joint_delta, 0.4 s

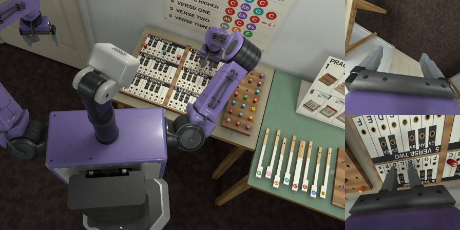R joints 135 36 1 93 -25 -50 40, 504 -416 79, 0 1 -100, 41 91 1, 29. L joints 151 25 16 97 -12 -74 40, 521 271 254, 0 0 -100, 0 100 0, 94. Torso joints 736. Base. Camera -269 -92 1290, 40 -11 -91, -8 -99 8

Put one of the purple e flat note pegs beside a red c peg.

R502625463378501418378500 L500499500500500499500500 B500500500
